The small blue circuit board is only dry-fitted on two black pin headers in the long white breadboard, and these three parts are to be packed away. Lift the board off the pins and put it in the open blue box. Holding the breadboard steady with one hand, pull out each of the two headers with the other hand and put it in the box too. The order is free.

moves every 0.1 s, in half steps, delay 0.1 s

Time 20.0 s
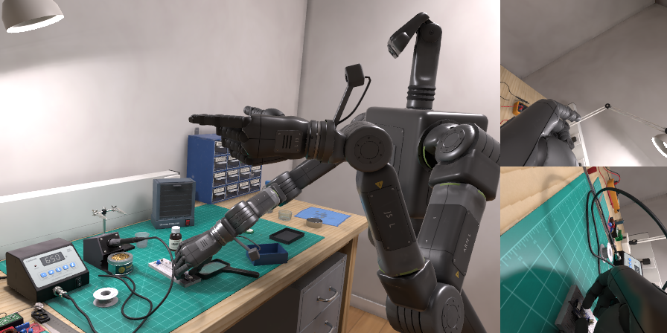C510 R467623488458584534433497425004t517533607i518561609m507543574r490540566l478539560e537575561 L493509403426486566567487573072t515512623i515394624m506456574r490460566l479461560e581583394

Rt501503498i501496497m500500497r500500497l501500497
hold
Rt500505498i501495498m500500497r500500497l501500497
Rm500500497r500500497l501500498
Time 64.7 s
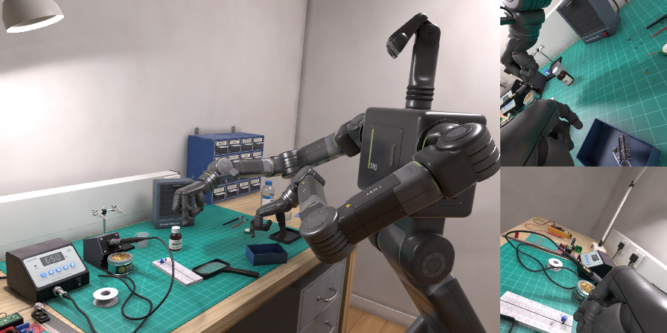C510 R461596521490590458427464442000t522544580i518547624m506544574r490540566l478538560e547560599 L523604526491599493596507474049t515496622i515409625m506456574r490460566l478461560e549570443

L489456408492516529500t500502500i500497500e484470409
L489464414492514527500e492472410
L492472429494512521500e500476424
L495478444494510517500e503478439
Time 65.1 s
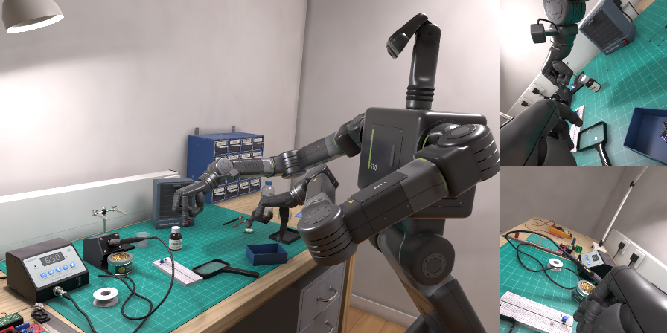C510 R461596521490590458427464442000t522544580i518547624m506544574r490540566l478538560e547561599 L519594508470595490590524463056t516502624i515405625m506456574r490460566l478461560e545564425

L498486463498506512500t499500500
hold
L501498494
hold
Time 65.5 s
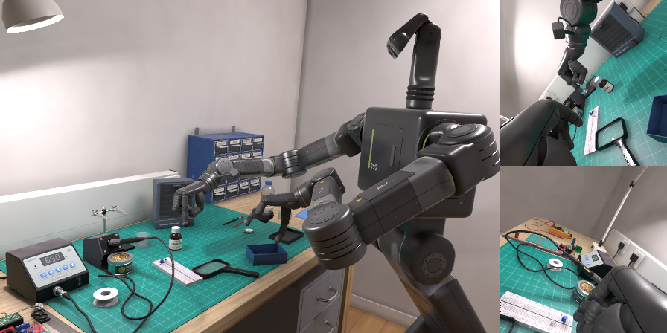C510 R461596521490590458427464442000t522544580i518547624m506544574r490540566l478538560e547560599 L518591500461592490585531458056t515502624i515405625m506456574r490460566l478461560e546561416

hold
L502498498
hold
hold
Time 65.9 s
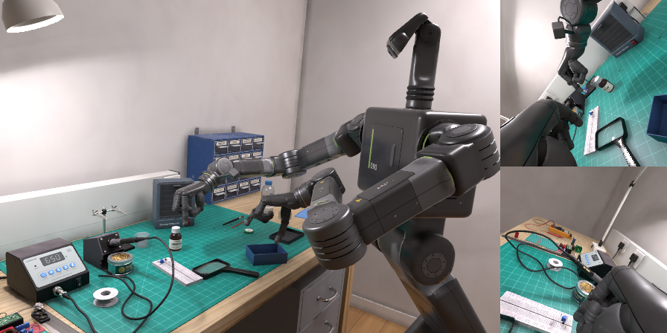C510 R461596521490590458427464442000t522544580i518547624m506544574r490540566l478538560e547560599 L518591500462592490585531458056t515502624i515405625m506456574r490460566l478461560e546561416

hold
hold
hold
hold
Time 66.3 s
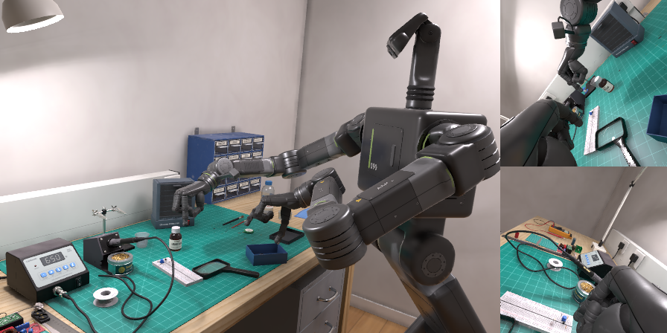C510 R461596521490590458427464442000t522544580i518547624m506544574r490540566l478538560e547560599 L518591500462592490585531458056t515502624i515405625m506456574r490460566l478461560e546561416

done
